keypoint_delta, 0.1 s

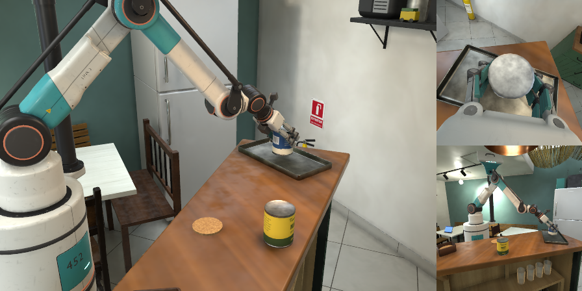R 234 509 1358, 52 69 50, 69 0 -72, 74. Camera 594, 0 37 93, 100 0 0

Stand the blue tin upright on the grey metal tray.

R499505499508500493494500506
